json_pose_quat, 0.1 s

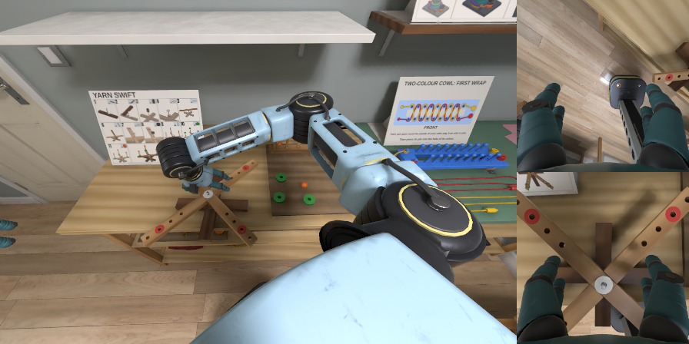R 485 -109 116, 29 -23 -93, -60 -80 1, 112, tips 19 -66 131, 19 66 131, -19 66 131, -19 -66 131. L 467 313 282, 0 0 -100, 0 -100 0, 112, tips 19 66 131, 19 -66 131, -19 -66 131, -19 66 131. Base. Head -37 51. Camera 115 -45 586, 51 -38 -77, -60 -80 0
{"right": {"position": [0.485, -0.109, 0.116], "rotation": [0.063, 0.931, -0.313, 0.177], "gripper": 0.112, "thumb": [0.019, -0.066, 0.131], "index": [0.019, 0.066, 0.131], "middle": [-0.019, 0.066, 0.131], "ring": [-0.019, -0.066, 0.131]}, "left": {"position": [0.467, 0.313, 0.282], "rotation": [0.000, 1.000, 0.000, -0.001], "gripper": 0.112, "thumb": [0.019, 0.066, 0.131], "index": [0.019, -0.066, 0.131], "middle": [-0.019, -0.066, 0.131], "ring": [-0.019, 0.066, 0.131]}, "base": [0.000, 0.000, 0.000], "head": [-0.639, 0.885]}

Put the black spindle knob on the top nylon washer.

{"right": {"position": [0.488, -0.107, 0.134], "gripper": 0.111}, "left": {"position": [0.467, 0.314, 0.282]}}
